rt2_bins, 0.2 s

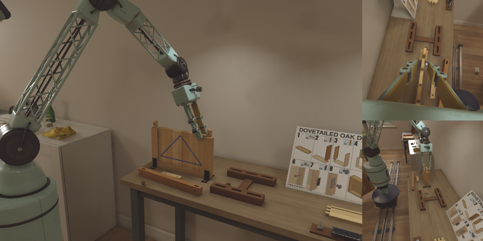R 677 -448 233, -1 -41 -91, -100 1 0, 39. Base. Camera -594 -1089 673, 83 49 -26, 51 -86 0

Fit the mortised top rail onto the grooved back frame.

0 128 128 128 128 128 128 183 128 128 128
